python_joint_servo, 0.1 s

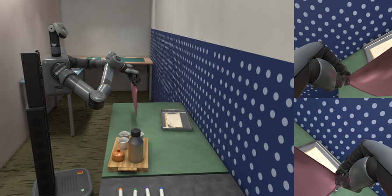R joints 38 51 -31 131 25 -96 62, 568 -168 317, 23 -4 -97, 97 -12 23, 0, tips 17 36 124, 24 51 125, 6 47 124, -14 43 56. L joints 58 55 -52 124 34 -80 69, 596 66 313, 23 -4 -97, -96 12 -24, 0, tips 16 -41 124, 24 -52 125, 6 -50 124, -14 -43 56. Torso joints 666. Base. Camera 83 -1716 736, 33 89 -31, 94 -34 2
right.servo_j([0.657, 0.895, -0.543, 2.284, 0.438, -1.681, 1.090])
right.gripper.move(0.000)
right.move_thumb(0.017, 0.036, 0.124)
right.move_index(0.024, 0.051, 0.125)
right.move_middle(0.006, 0.047, 0.124)
right.move_ring(-0.014, 0.043, 0.056)
left.servo_j([1.013, 0.952, -0.911, 2.158, 0.602, -1.402, 1.198])
left.gripper.move(0.000)
left.move_thumb(0.016, -0.041, 0.124)
left.move_index(0.024, -0.052, 0.125)
left.move_middle(0.006, -0.050, 0.124)
left.move_ring(-0.014, -0.043, 0.056)
torso.move(0.666)
base.move(0.000, 0.000, 0.000)

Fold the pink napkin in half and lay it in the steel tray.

right.servo_j([0.714, 0.850, -0.569, 2.255, 0.467, -1.701, 1.082])
right.move_thumb(0.018, 0.049, 0.120)
right.move_index(0.023, 0.043, 0.123)
right.move_middle(0.006, 0.042, 0.121)
right.move_ring(-0.013, 0.043, 0.057)
left.servo_j([0.994, 1.001, -0.867, 2.182, 0.662, -1.423, 1.183])
left.move_thumb(0.019, -0.053, 0.120)
left.move_index(0.023, -0.043, 0.123)
left.move_middle(0.006, -0.047, 0.123)
left.move_ring(-0.013, -0.043, 0.056)
